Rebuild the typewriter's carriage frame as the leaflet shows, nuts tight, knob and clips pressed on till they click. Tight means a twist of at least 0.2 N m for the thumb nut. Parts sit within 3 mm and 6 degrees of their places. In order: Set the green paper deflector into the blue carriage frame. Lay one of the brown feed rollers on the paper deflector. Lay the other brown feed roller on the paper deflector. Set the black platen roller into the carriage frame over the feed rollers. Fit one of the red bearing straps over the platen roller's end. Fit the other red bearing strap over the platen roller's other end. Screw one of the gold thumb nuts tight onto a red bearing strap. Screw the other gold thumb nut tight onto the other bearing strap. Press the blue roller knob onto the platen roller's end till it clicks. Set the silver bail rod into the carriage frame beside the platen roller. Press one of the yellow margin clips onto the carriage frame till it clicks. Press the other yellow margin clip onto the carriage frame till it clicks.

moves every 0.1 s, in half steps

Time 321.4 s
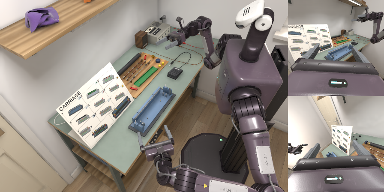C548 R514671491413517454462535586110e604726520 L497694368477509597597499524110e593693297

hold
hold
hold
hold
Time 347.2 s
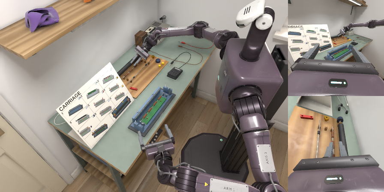C548 R466742541432557454427454550018e584683547 L497693369476510597597499524110e593693297

R498498513
R500498506
R501500502
R503500500501500502500
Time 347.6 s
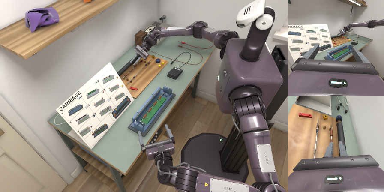C548 R465742542432557454427453550018e582683547 L497693369476510597597499524110e593693297

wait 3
R502498499
hold
R502498496
hold
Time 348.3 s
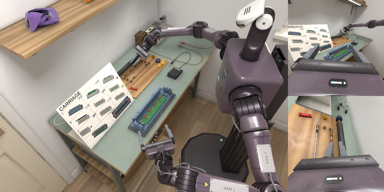C548 R465742542432557454427453550018e583683547 L497693369476510597597499524110e593693297

hold
R503502500
R507526496e496502498
R509550492e495504497
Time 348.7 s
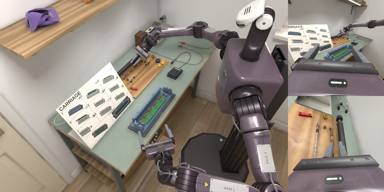C548 R466745541432557454427453550018e583683547 L497693369476510597597500524110e593693297

R503548497e482508494
R497534503e481506490
R497516503
R501504502500500500500
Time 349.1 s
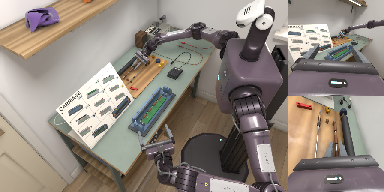C548 R465753542432557454427453550018e580684546 L497693369476510597597499524110e593693297

hold
R502498499500500500481
R502498499
hold
hold
